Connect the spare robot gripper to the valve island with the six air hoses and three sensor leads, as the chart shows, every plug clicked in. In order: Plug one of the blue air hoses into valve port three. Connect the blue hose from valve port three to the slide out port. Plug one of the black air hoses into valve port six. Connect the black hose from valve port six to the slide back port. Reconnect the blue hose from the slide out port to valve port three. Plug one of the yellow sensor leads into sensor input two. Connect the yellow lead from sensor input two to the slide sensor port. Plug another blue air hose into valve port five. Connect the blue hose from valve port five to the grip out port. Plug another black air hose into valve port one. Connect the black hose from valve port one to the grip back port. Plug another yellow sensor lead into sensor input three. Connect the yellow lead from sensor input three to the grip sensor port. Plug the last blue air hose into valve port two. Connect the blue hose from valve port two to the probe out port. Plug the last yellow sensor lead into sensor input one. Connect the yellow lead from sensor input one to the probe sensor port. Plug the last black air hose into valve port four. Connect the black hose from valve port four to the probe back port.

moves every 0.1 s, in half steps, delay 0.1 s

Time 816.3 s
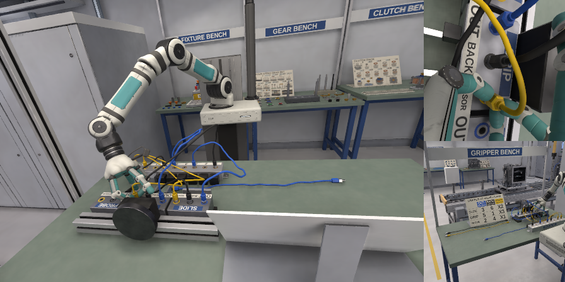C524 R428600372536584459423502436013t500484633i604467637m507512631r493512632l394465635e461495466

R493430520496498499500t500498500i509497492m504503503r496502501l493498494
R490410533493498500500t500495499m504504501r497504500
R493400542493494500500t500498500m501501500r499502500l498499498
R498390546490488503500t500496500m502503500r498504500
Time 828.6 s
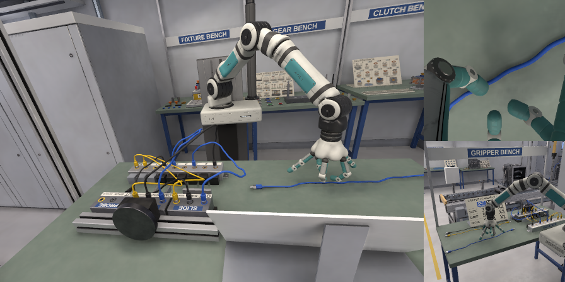C524 R584612392501600499494499400033t500475632i613464629m514520632r486520632l387464629e543488463

R379500511
R377500510
R380502510
R387502510
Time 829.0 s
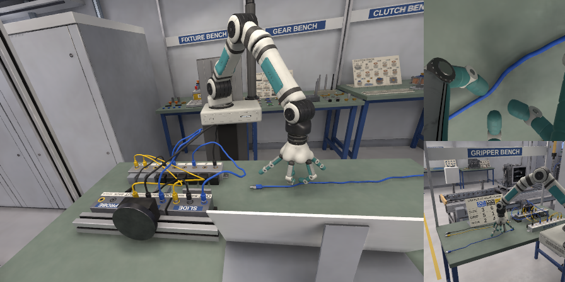C524 R558612394501600499494499400033t500475632i613464629m514520632r486520632l387463629e531480464

R396500509
R410500507
R427500507l501500500
R445498506
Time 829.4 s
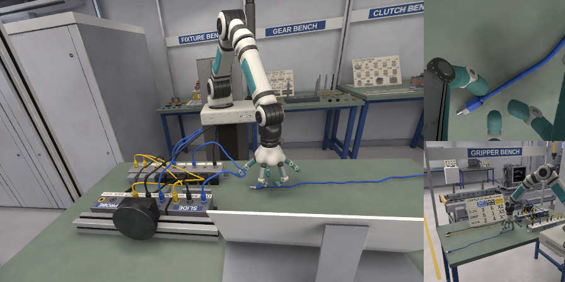C524 R539613395501600499494499400033t500475632i613464629m514520632r486520632l387463629e522477465

R465498503l499500499
R478498503l498499498
Rl498499498
Rl497499497
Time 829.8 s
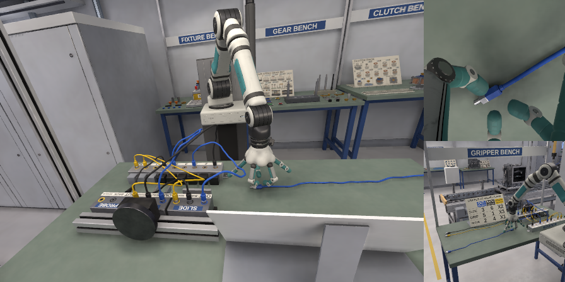C524 R534613396501600499494499400033t500475632i613464629m514520632r486520632l390464631e519477466

hold
hold
R495516496500504500500l498500498
R490532493500506500500t500502499i498500501m499498499r501498499l499500499
R492538494t500501500i499500500m499499500r501499500l498499498
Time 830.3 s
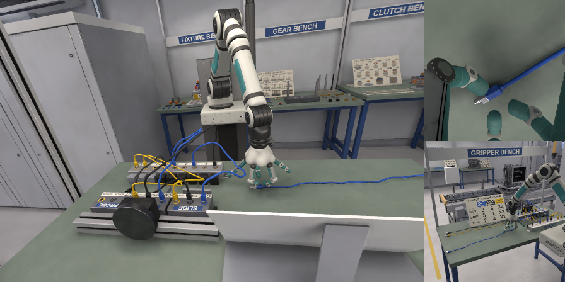C524 R533615395500600499492499400033t500475632i613464629m514520632r486520632l389464631e520479463

R494530498498502499500t500502499i499500500m499499499r501499499l498499498
R497516500t500504498i498501502m498497498r502497498l500500499
Rt500500501i501499499m500500501r500500501l498500498
Rt500501500i501500500m499498500r501498500l499500499
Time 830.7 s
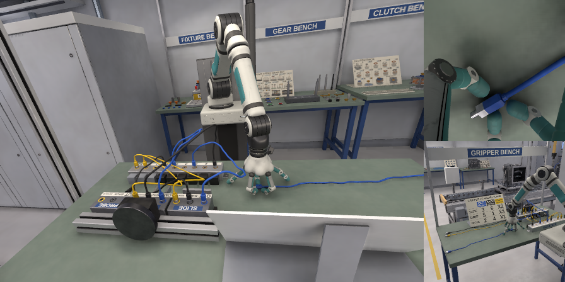C524 R533621394501600499491499400027t500479631i611464630m513518631r487517631l390464631e520481461

Rt500498502i502499499m501501502r499501502l502501501
Rm501501501l501500501
hold
R499502502500502500500r499502501l499500499
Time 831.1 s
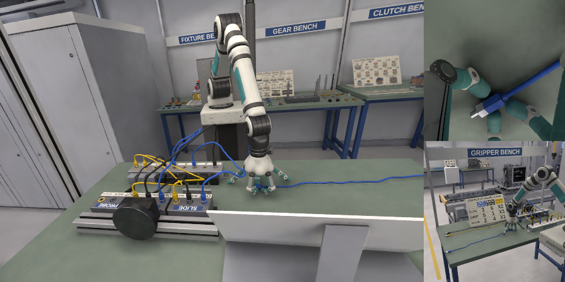C524 R533620394500600499491499400028t500478632i613463629m513518632r487517632l391464632e520481461

Rt500500501m499499501r500500501l496499496
Rt500504501m497497501r503497501
Rl497499497
Rt500504500m497496500r503496500
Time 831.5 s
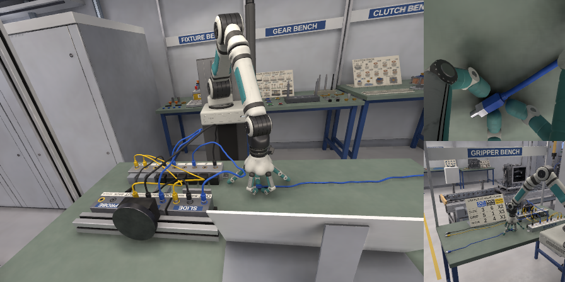C524 R533620394500600499490499401024t500480632i612463630m512516633r489516633l390464632e520481461

Rt500504500m497496500r503496500
Rt500504500m497496500r503496500
Rt500500499m500499500r500499500
Rt500503497i499501501m498497497r502497497l499499499
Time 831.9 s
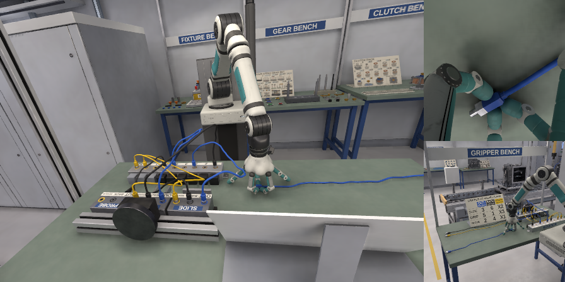C524 R533620394500600499490499401016t500483633i612463630m509513633r491513633l390465632e520481461

Rt500506495i495502504m497495495r503495495l502500502
Rt500507495i493502506l505502504
Rt500507496i493502506l508502506
Ri493502506m497495497r503495497l506502505
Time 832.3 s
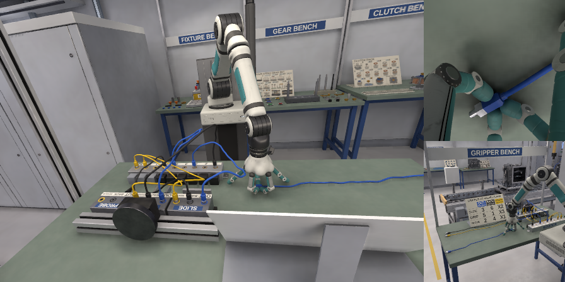C524 R533620394500600499490499401015t500484631i608465634m508512631r492512631l391465633e520481461

Ri493502505l506502505
Ri493502505l506502505
hold
R499498502500500500500
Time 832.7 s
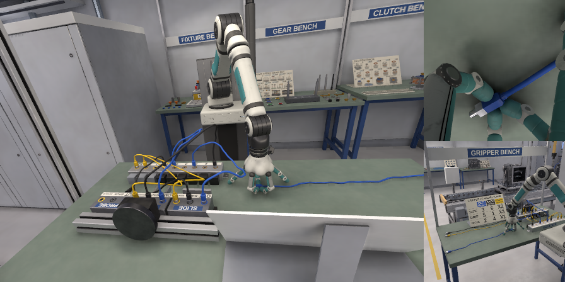C524 R533620394500600500490500401015t500484631i607466635m508512632r492512632l392465633e520481461

hold
Rl507502505
Ri494502504
Rt500506496i496501503m498495497r502495497l504501503
Rt500502499i498501501m499498499r501498499l501500501
Rt500499500i501500500m500501500r500501500l500500501
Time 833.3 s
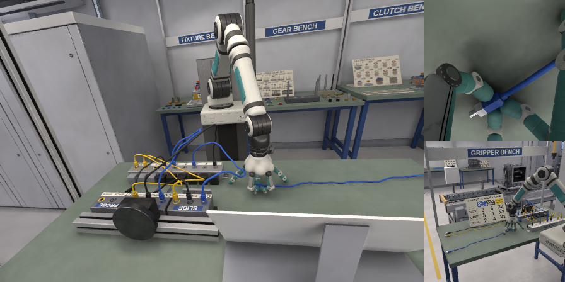C524 R533620394501600500490500401015t500483632i605466636m509513632r492513632l394465635e520481461

Rl499500500
Rm501501499r499501499
Rt500499499
Rt500498500m502502500r498502500
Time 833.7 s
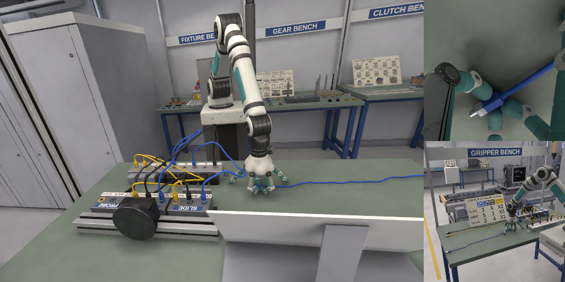C524 R533620394500600500490500401018t500482632i606466635m509514631r491514631l393465634e520481461

hold
Rt500499500i499500500m501501500
Ri499500500
R498502503t500500501i507498494m500500501r500500501l495498495
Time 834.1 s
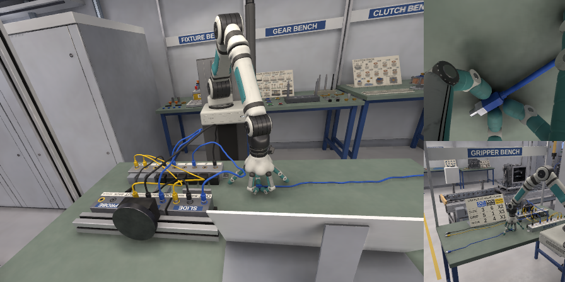C524 R533620394500600500490500401022t500481632i606465635m510515632r489516632l392465634e520481461

R496502505t500504501m498497501r502497501
R498500503498500499500r502496501
Rt500505500m498496500r502496500
Rt500501499m500499499r500499499
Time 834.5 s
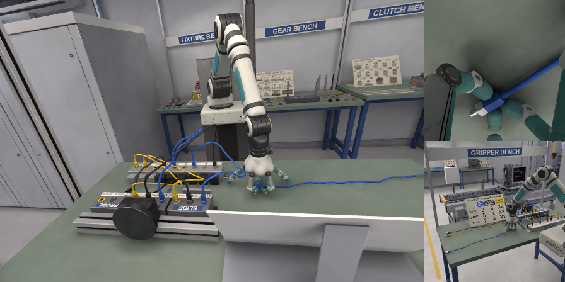C524 R533620394501600499490499401017t500484633i613463629m509513633r491513633l388463629e520481461

Rt500504497i498500502m498497497r502497497l502501502
Rt500506495i495501504m497495495r503495495l504501504
Rt500507494i493502506m496494495r504494495l506502505
Rt500507495i494502505l506502505
Ri494502505l506502505
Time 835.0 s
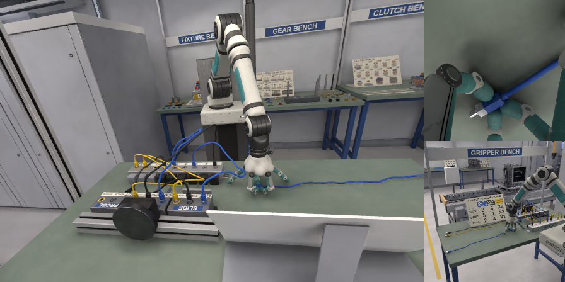C524 R533620394501600499490500401015t500484631i608465633m508513631r492513631l391464632e520481461

Ri494502505l506502505
Ri494502505r503494497l506502505
hold
R499498502i494502505l506502505
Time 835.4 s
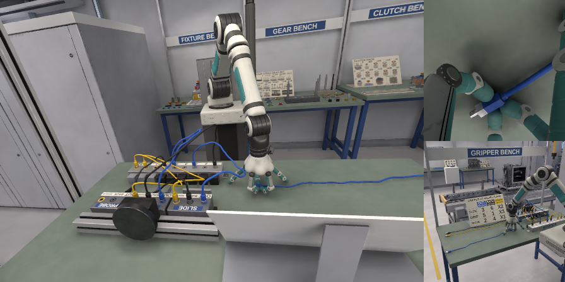C524 R533620394501600500490500401015t500484631i606465636m508513631r492513632l393465634e520481461

hold
hold
Rm498494497l506502505
Ri497501502m498495497l504502503
Rt500503498i498501501m499497498r501497498l502501502
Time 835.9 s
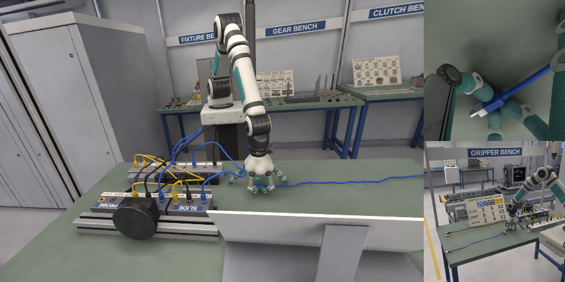C524 R533620394501600500490500401015t500484632i604466637m508512632r492513632l394465635e520481461

Rt500500499i501500500m500500499r500499500l500500499
Rt500499500i499500501m500501500r500501500
Ri499500501m500501500r499501500
Rt500500499m501501500l501500501
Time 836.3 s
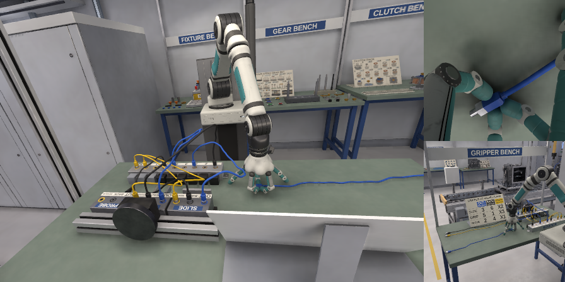C524 R533620394501600500490500401017t500483632i605466636m509514632r492514632l393465634e520481461

Rt500499499m501501499r499501499l502501502
Rt500497499m502502499r498503499
Rt500497500m502502500l502501502
Rt500499500r499501500
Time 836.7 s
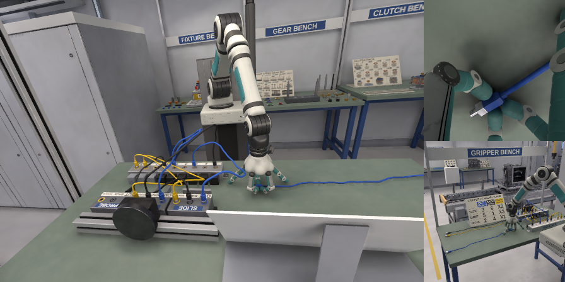C524 R533620394501600500490500401021t500481631i604466637m510515631r490515631l393465634e520481461

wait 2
R500500503t500499501i502500499m501501501r499500501l499500499
Rt500502501i508498493m499498501r501498501l494498495
R500500503t500504501i508498493m498497501r502496501
Rm498496500
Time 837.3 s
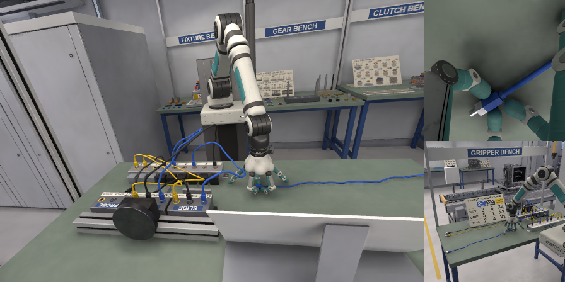C524 R533620394501600500490500401022t500481632i608465633m511516632r489515633l390464632e520481461

Rt500505500i503499497m498496500r503496500
Rt500499500m497496500r500500499
Rt500502498m499499499r501498498
Rt500505496i496501504m498497496r503495496l502501502
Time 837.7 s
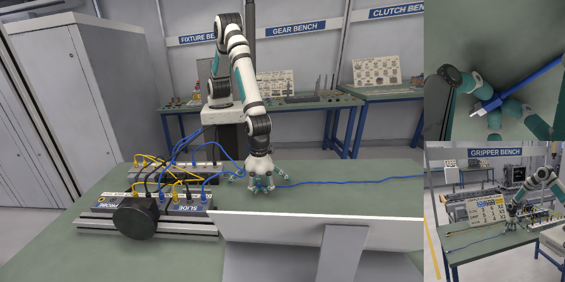C524 R533620394501600499490499401017t500483633i613463629m509513633r491513633l388463629e520481461

Rt500509494i494502505m497495495r504494496l506502505
Ri494502505m497494495l506502505
Ri494502505r503494496l506502505
Ri494502505l506502505
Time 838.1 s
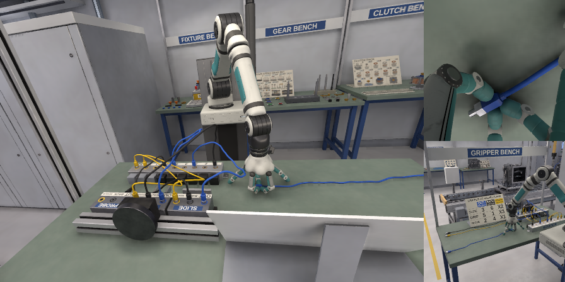C524 R533620394501600499490499401014t500485632i607465634m508512632r492512632l392465633e520481461

Ri494502505l506502505
Ri496501503l504501503
Rt500503498i499500501m499497499r501497499l502501501
Rt500499500i501500499m500500501r501500500l499500499
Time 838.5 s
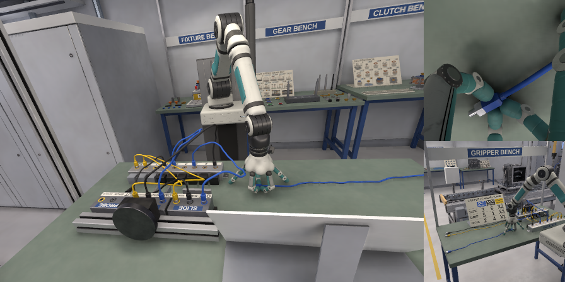C524 R533620394501600500490500401015t500484632i605466636m508513632r492512632l394465635e520481461

Rm500501500r500501500
Ri501500499m501501499r499501499l500500501
Rt500500499
Rt500499499m501501499r498501499l501500501
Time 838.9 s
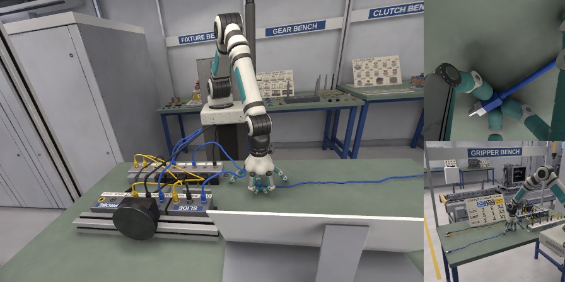C524 R533620394501600500490500401017t500483632i606466635m509514632r492514632l392465634e520481461

Rt500496500m502503500r497503500l499500499
Rl500500499
Rt500498500
Ri499500501l499499499
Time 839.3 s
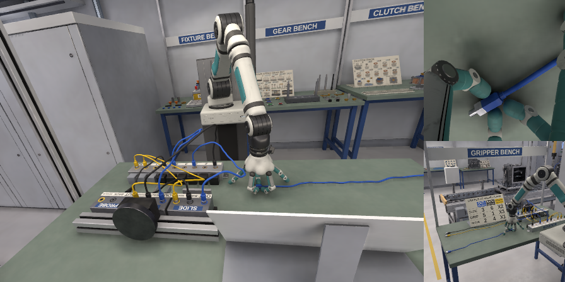C524 R533620394500600500490500401025t500479632i606466635m511517632r489517632l393465635e520481461

R499498502l499500499
Rt500500501i502499498m501500501r499500501l500500499
R500496503t500503501i507498494m499497501r501497501l494498494
Rt500505501m498496501r502496501
Rt500505500m497496500r503496500
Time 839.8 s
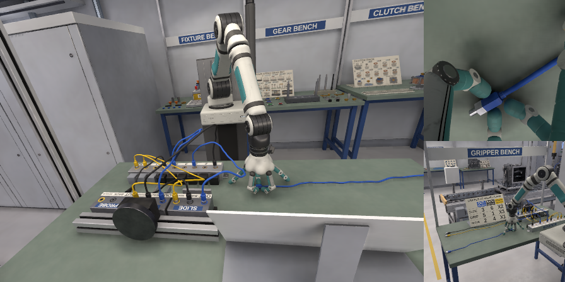C524 R533620394501600499490500401020t500482633i611464631m511515633r489515633l393465634e520481461

Rt500505500m497495500r503495500
Rt500500499m497495499r500499499
Rt500503498m499498498r501498498l496499496
Rt500506495i497501502m498497496r503496496l499499499
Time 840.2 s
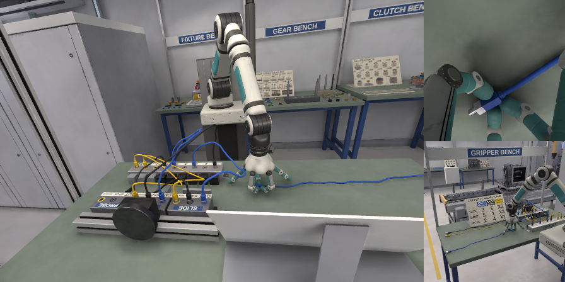C524 R533619394501600499490499401015t500483633i613464629m508512633r491513633l391465633e520481461

Rt500509493i494502505m496495494r504494495l502501502
Rt500508494i494502505m497495495r503495496l504501503
Rt500504497i494502505m499497498r501497498l504501503
Rt500504498i494502505r501496498
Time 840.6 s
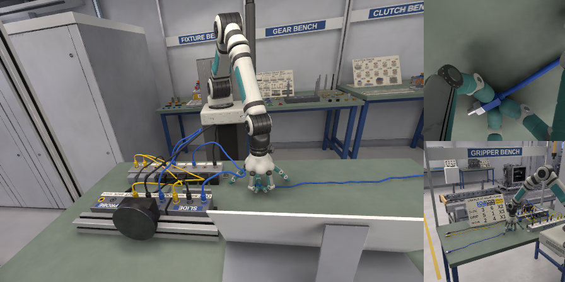C524 R533619394501600499490499401013t500486631i606466635m508512631r492512632l394466636e520481461

Ri494502504m499496498l504502503
Ri494502504
Rt500502499i498500501m499498499r501498499l502501501
Rt500500499i502499499m500501500r500500499l499499499
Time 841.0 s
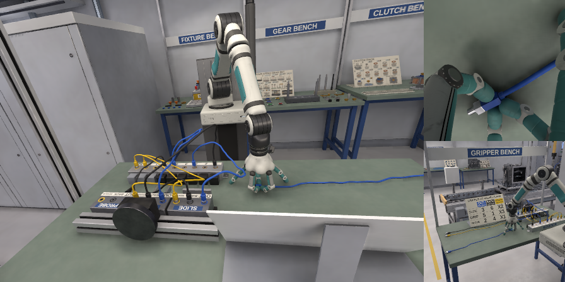C524 R533619394501600500490500401013t500486632i602467638m508512632r492512632l396466636e520481461

Rt500499500r500501500l500499500
Ri502500499m501501500r499501500l499499500
Rt500499500m501501500r499501500
Rt500498500m502502500r498502500
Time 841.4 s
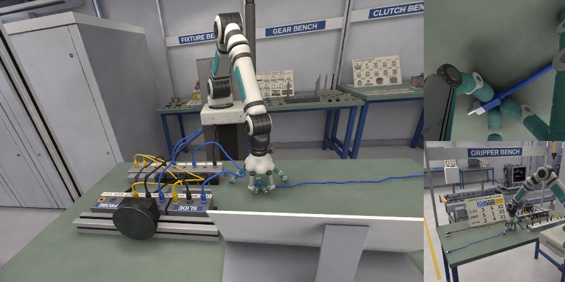C524 R533619394501600499490500401015t500484632i604466637m508513632r491513632l394465635e520481461

Rt500495500m503503500r497503500l499500499
Rr498503500l499500499
Rt500498500i501499499
hold
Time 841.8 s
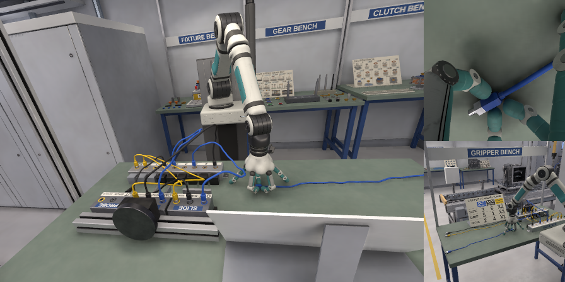C524 R533619394501600500490500401023t500480632i605466636m511516632r489516632l395465636e520481461

R497500500510500500500i499500500l498500498
R497500500527500498500
R497500500528500496500
Rt500499501i507498495m501501501r499500501l494498495
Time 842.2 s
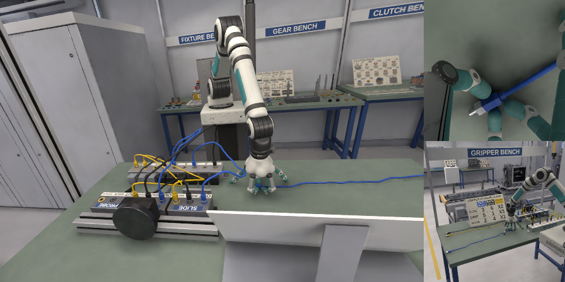C524 R533620394502599515490515402023t500480632i604466636m511516632r489516632l397467638e520485457

Rt500503501i509497492m499498501r501497501l490497491
Rt500504501m498497501r502496501
Rt500505500m497496500
Rt500505500m497496500r503496500
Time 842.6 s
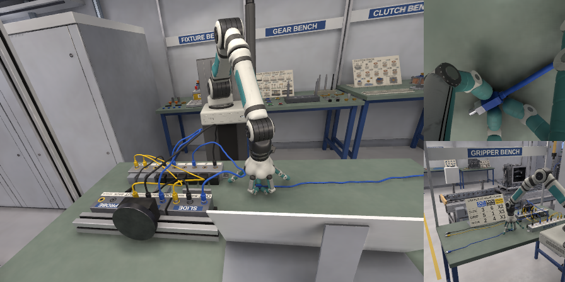C524 R533620394502599515490515402017t500484633i609465633m510514633r490513633l392465634e519485457

Rt500500499m497496500r500499500
Rt500502498m499499498r501499498
Rt500505496i502499498m498497496r503496496l498499498
Rt500508494i498501501m497495495r504495495l501500501
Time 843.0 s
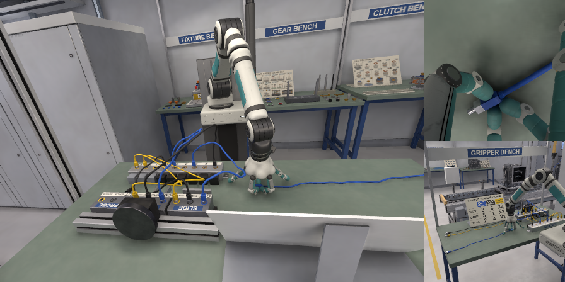C524 R533620394502599515490515402014t500484632i608465633m508512632r491512632l392465633e519486457

Rt500506496i495502504m498496497r502496498l504501503
Ri495502504l505502504
Rt500505497i497501502l505502504
Rl506502504
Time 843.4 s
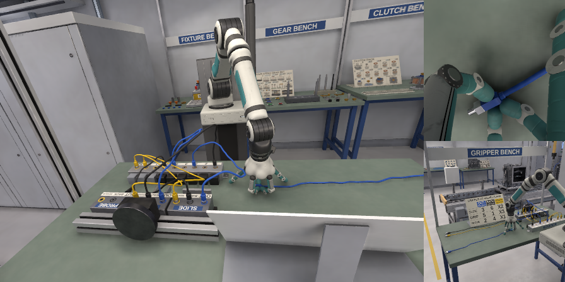C524 R533620394502599515490515402013t500485632i600468640m508512632r492512632l397467638e519486457

Rr501497498l504501503
Rt500502499i501500500m499498499r500498499l501500500
Rt500500499m500500501r500500499l497499498
Rt500499500m500501500r500501500
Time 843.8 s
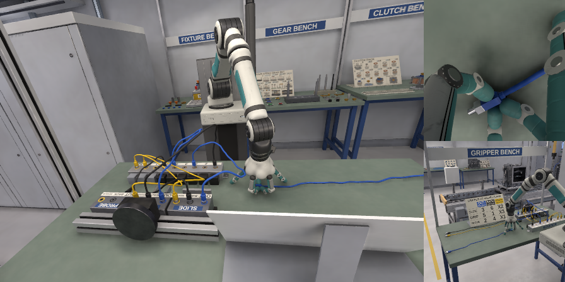C524 R533620394502599515490515402014t500484633i599468641m508512632r492512632l400468640e519485457

Rm501501500r499501500
Rt500499499r499501500
Rt500498500m502502500r498502500
Rt500495500m503504500r497503500
